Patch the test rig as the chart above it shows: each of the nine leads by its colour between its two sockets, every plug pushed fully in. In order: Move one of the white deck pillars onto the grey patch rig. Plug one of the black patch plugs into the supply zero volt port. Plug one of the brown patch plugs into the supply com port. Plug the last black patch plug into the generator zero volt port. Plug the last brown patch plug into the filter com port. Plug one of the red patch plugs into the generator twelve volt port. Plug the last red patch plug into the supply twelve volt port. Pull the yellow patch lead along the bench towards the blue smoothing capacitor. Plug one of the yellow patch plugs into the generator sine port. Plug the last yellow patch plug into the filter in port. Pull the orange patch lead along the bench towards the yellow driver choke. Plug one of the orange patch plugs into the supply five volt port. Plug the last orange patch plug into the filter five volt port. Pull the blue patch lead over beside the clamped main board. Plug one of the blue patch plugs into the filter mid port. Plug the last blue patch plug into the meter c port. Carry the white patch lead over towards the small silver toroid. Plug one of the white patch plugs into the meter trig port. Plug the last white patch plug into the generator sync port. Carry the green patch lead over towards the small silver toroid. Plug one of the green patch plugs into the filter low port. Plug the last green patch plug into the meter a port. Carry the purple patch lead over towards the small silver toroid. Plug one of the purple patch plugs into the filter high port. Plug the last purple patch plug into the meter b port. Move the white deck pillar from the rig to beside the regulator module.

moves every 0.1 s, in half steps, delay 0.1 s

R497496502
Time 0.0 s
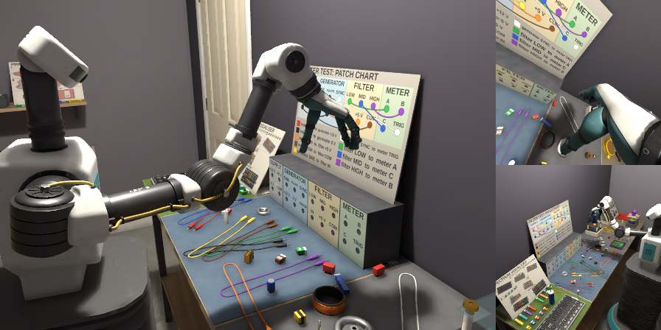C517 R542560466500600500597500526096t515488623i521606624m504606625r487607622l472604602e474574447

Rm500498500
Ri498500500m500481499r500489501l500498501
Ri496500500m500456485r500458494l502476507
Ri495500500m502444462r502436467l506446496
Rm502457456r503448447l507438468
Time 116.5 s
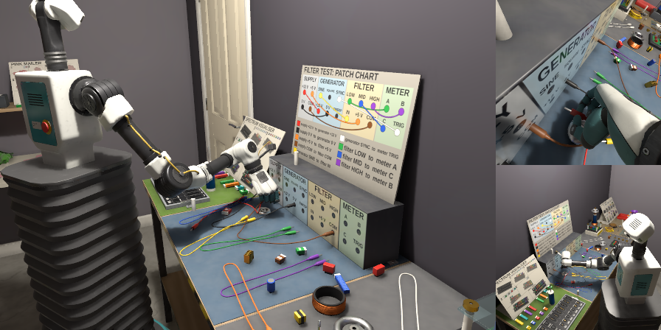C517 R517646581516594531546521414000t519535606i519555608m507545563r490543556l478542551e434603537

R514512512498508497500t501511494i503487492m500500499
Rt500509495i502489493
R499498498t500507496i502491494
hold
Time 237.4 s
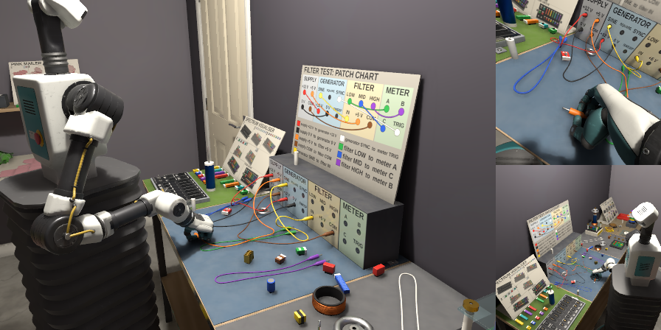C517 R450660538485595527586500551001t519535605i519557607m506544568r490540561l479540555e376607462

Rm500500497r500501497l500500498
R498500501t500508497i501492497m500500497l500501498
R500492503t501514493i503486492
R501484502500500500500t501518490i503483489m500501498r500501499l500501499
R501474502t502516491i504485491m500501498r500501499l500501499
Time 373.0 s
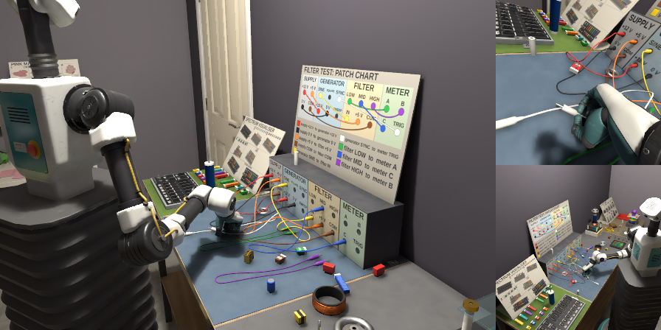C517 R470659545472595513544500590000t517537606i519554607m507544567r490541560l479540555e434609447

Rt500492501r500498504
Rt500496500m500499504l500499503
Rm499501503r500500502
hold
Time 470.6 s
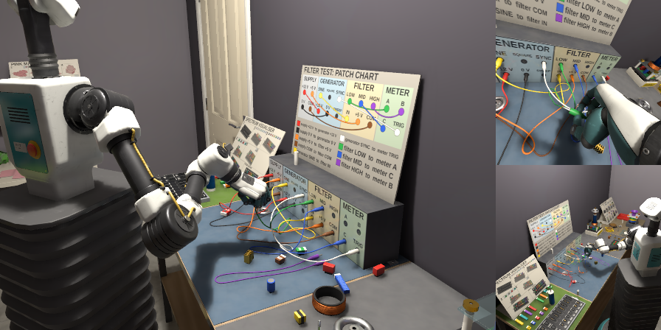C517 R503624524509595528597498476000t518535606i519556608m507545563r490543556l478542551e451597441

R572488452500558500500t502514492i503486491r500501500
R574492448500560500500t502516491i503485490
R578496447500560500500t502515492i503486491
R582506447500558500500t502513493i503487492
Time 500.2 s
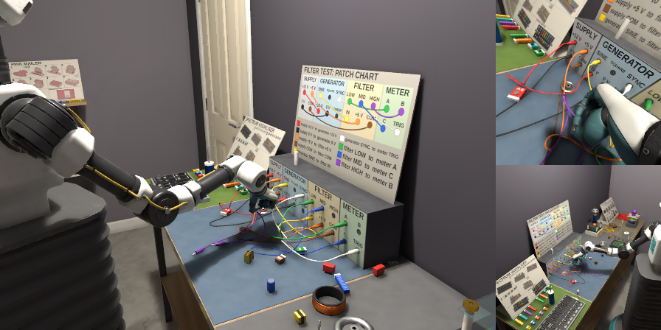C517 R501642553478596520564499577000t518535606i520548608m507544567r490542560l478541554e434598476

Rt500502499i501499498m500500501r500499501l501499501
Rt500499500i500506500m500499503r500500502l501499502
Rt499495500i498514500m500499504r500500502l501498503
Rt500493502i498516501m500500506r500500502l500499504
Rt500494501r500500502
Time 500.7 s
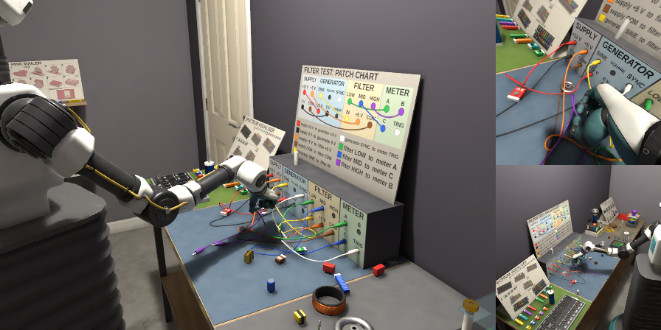C517 R501642553478596520564499577002t517533606i519557607m507543571r490542562l479539557e434598476

Rt500497500i499505500r500500502
Rr500500502
hold
hold
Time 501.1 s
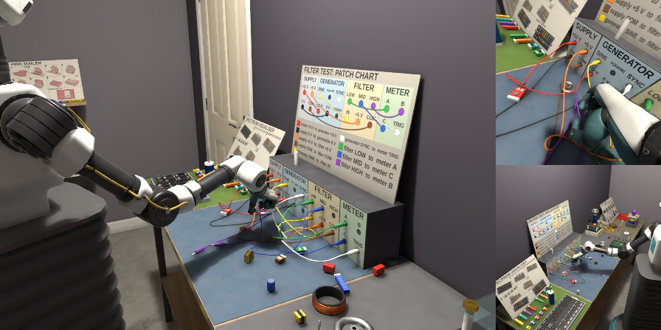C517 R501642553478596520564499577011t518529607i518565608m507544574r490541564l478539559e434598476

Rr500499501
R493486490502494499500
R484472472502484499500r500499501
R473460450503474498500
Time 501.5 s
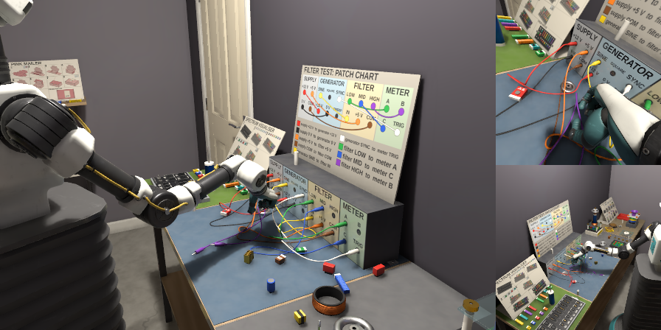C517 R501641552478596520562498579011t517529607i517565608m507544574r490541565l478539559e434598475

R463456433505468496500
R456458421506462495500
R451468414506462495500
R451484407508462497500
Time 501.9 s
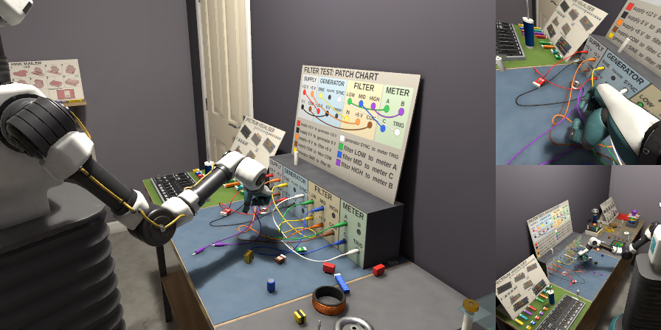C517 R494633538477596518543494590011t517529607i517565608m507544574r490540566l478539559e433604463

R452498401509464498500
R455506396507464500500
R457510395507466500500
R457508395506466498500
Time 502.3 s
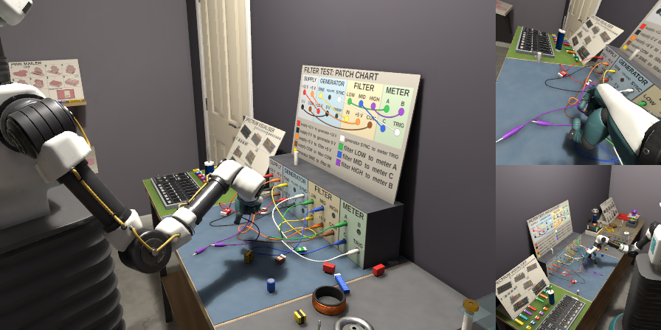C517 R485633519475595517520488597011t517529607i517565608m507544574r490540566l478539559e435609441

R454506394506464498500
R452500401503462498500
R453496413502462499500
R458492429502468499500
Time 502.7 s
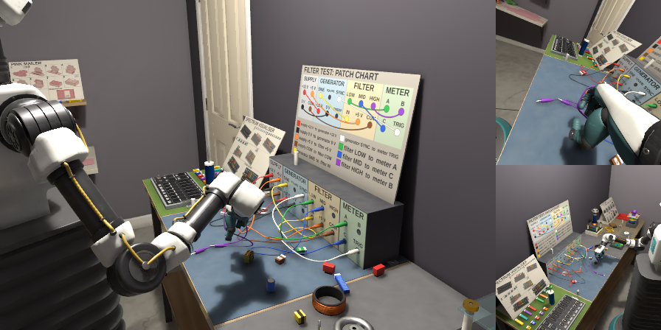C517 R477634498474596514496485599011t517529607i517565608m507544574r490540566l478539559e438604414

R465492446502474499500
R476492468500482500500
R488496487
hold
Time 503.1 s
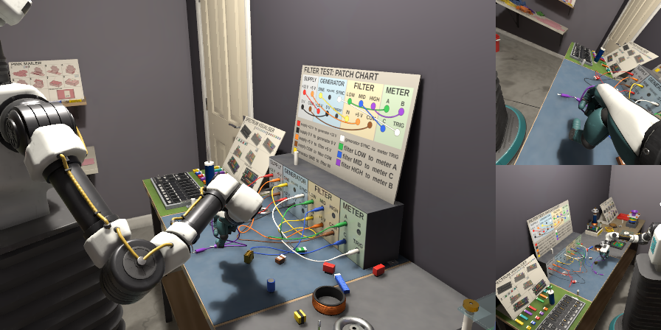C517 R471633488473596510480484597011t517529607i517565608m507544574r490540566l478539559e441596400

R498498501
hold
hold
hold
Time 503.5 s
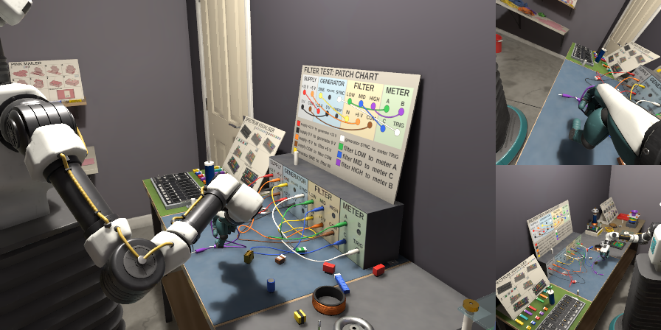C517 R471633488473596510479484597011t517529607i517565608m507544574r490540566l478539559e441595400

B500500501
B502499509
B505498523
B508496539
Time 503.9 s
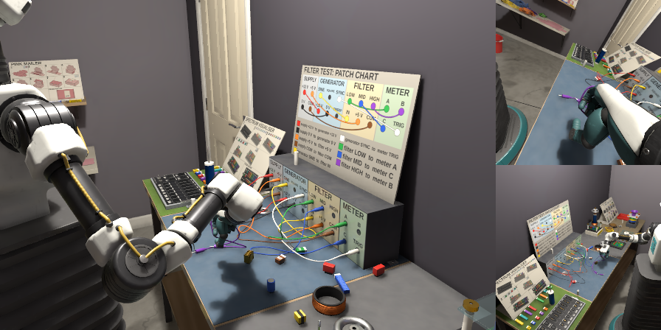C517 R471633490473596509478484596011t517529607i517565608m507544574r490540566l478539559e442595401

B510495553
B512494563
B514493570
B515493574
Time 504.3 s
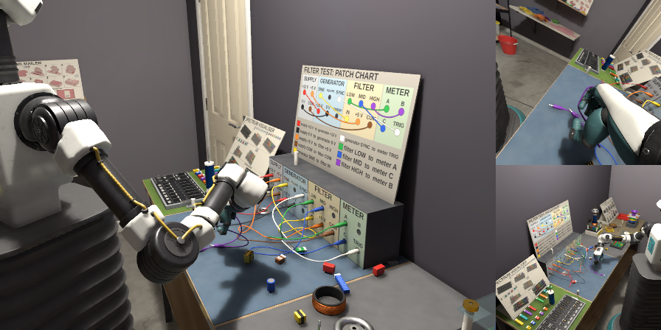C517 R470633509471596505463484591011t517529607i517565608m507544574r490540566l478539559e454595414

B515493573
B514493570
B512494561
B510496550
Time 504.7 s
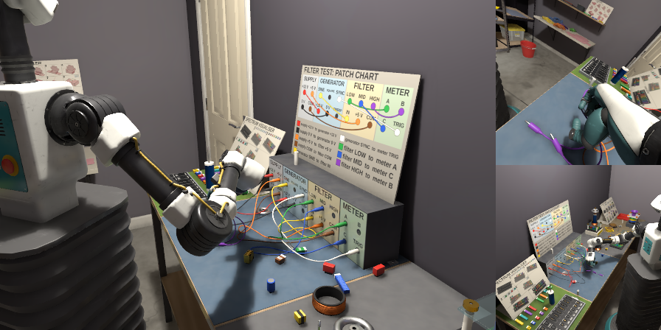C517 R465633534471596498445484582011t517529607i517565608m507544574r490540566l478539559e469595438

B508497537
B504498521
hold
hold
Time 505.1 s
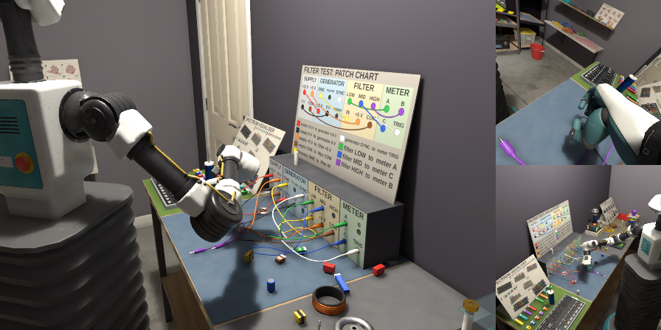C517 R460633545471596496437485576011t517529607i517565608m507544574r490540566l478539559e475595452

hold
hold
hold
hold
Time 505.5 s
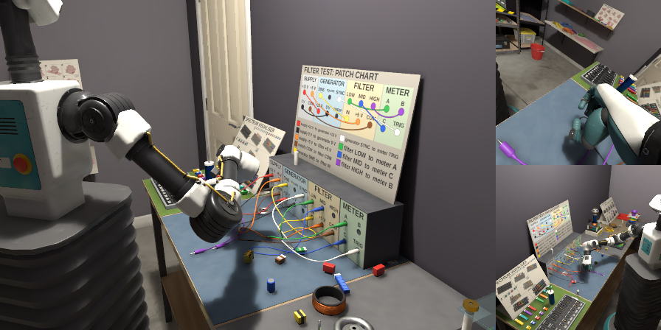C517 R460633544471596496437484576011t517529607i517565608m507544574r490540566l478539559e475595452

hold
hold
hold
hold
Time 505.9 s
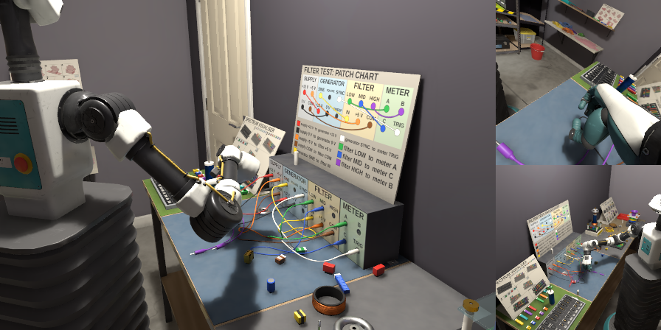C517 R460633545471596496437484576011t517529607i517565608m507544574r490540566l478539559e475595452

hold
hold
R498508484496496498500
R498518464492490496500
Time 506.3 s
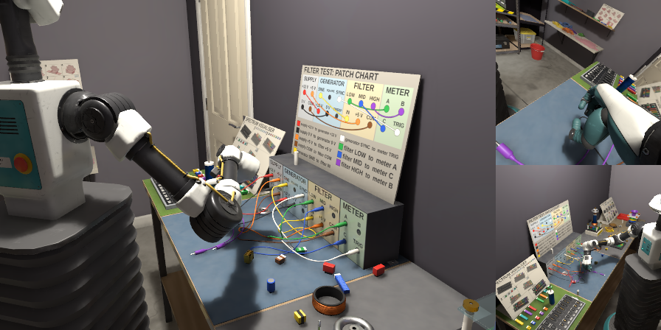C517 R460633544471596496437484576011t517529607i517565608m507544574r490540566l478539559e475595452

R496534444488486494500
R497542432485482494500
R497542425482480493500
R498536430484480495500
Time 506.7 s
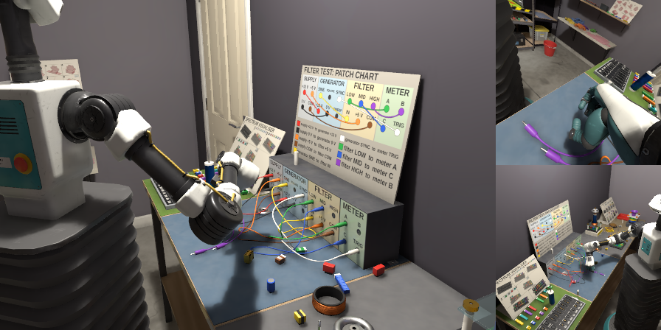C517 R461641532476596485429493570011t517529607i517565608m507544574r490540566l478539559e475594448

R496534451489486496500
R497534472493492498500
R497522490
hold
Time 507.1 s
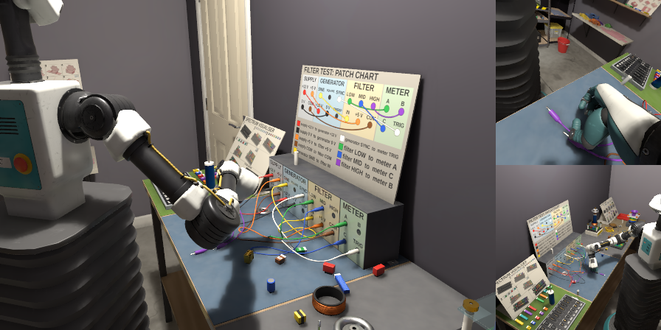C517 R460648523480595477423499564011t517529607i517565608m507544574r490540566l478539559e473594444

hold
hold
R496502495499508498500
R493506490499516498500
R490510483500522500500
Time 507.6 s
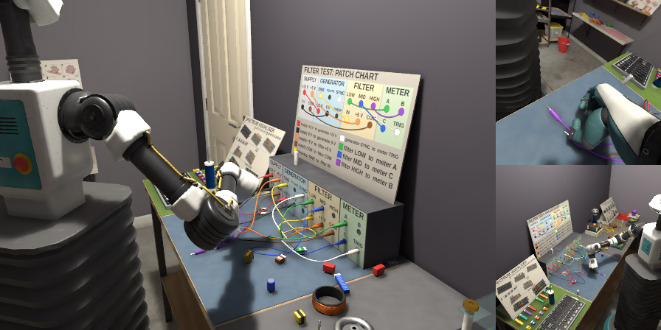C517 R460649523480595477424500565011t517529607i517565608m507544574r490540566l478539559e473595443

R489514478500528500500
R488516474500532500500
R488516474500534500500
R488516474500532500500
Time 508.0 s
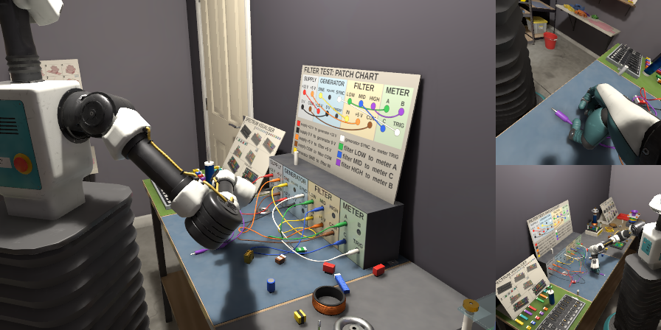C517 R459652519476595480438501578011t517529607i517565608m507544574r490540566l478539559e475588434

R488518477500530500500
R487522482500520500500
R487526492
R492526499
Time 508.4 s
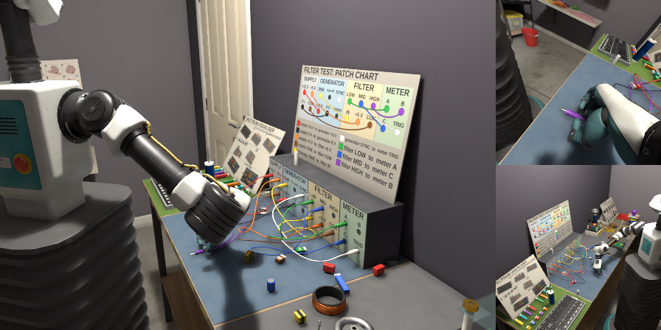C517 R456656514473595485454501589011t517529607i517565608m507544574r490540566l478539559e476582426

R496520501
R498510501
hold
hold
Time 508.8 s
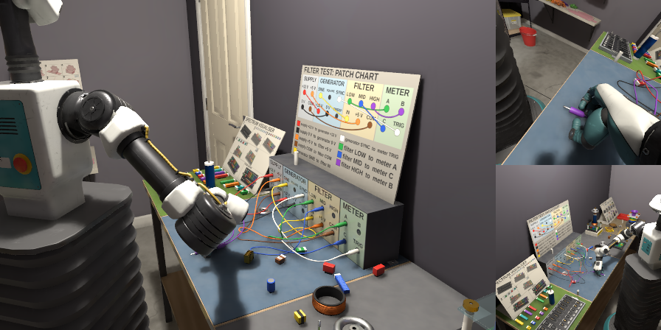C517 R455659513472595485454500589011t518529606i518565607m507544574r490540566l478539559e472587426

R498504501t500505501i501496501
hold
Ri501496500
Ri500495500
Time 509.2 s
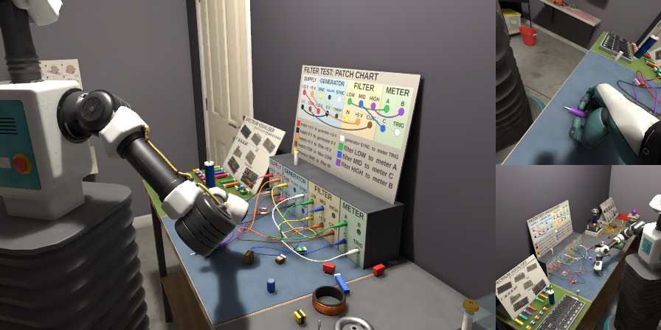C517 R455659513473595485454500589006t518532606i518562608m507544574r490540566l478539559e472587426

Ri500495500
hold
Ri500501500
Rt499500499i500499499
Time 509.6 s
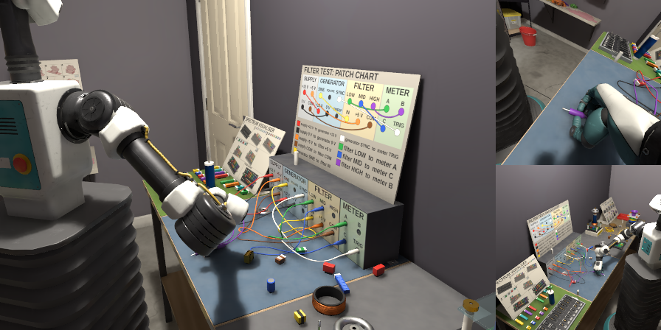C517 R455659513473595485454501589003t518533606i518558607m507544574r490540566l478539559e472587426

Rt500503498i501497498m500500497r500500498l501501498
Rt500504498i501495498r500500497
Rm500500497l501501497
Rt500504499i501495499m500500497r500500497
Ri500495499m500500497r500500497l500500498
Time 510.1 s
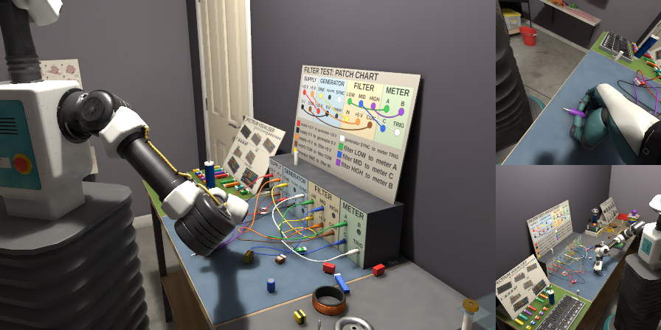C517 R455660513473595485454500589001t519534605i519557606m507544571r490540563l479540557e472587426

Rm500500497l500500498
Rt499505499m500500497r500500497l500500498
hold
R498500501t501510496i502491496m500500497r500501498l500501498
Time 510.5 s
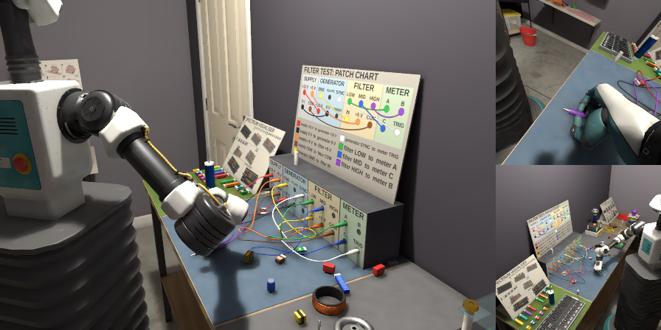C517 R455659513472595486454500589001t518535605i519557607m507544568r490540560l479540555e472587426

R498492501t501516491i503485491r500501498
R500484503499502498500t502518490i504483490m500501497l500501498
R498474504r500501498l500501498
R498462507496502501500t501513494i502488494m500501498
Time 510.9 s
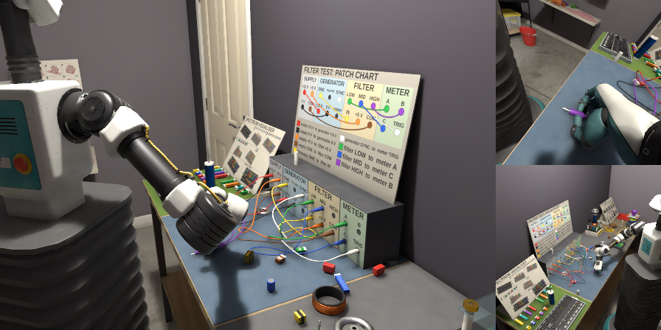C517 R456658513473595485455501589000t518535605i519556607m507544565r490541558l478541553e473585426

R501448512491504504500t501508496i502492496m500501498r500501498l500501498
R504430519481506504500r499501499l500500499
R505410524468506504500
R507396527460510500500r499501500
